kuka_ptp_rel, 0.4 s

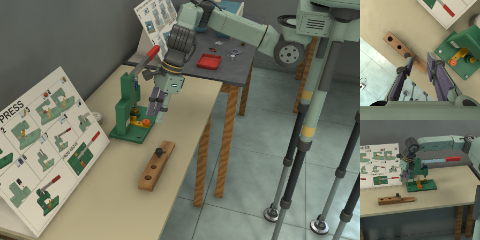R joints 2 106 -83 100 -88 85 59, 598 433 161, 22 20 -95, 66 -75 0, 34. Torso joints 621. Base. Camera 299 1324 788, 20 -80 -57, -96 -27 4

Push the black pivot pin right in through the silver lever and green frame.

PTP_REL {A1 1.14, A2 -4.61, A3 -1.62, A4 3.88, A5 -5.31, A6 -8.02, A7 -12.40}
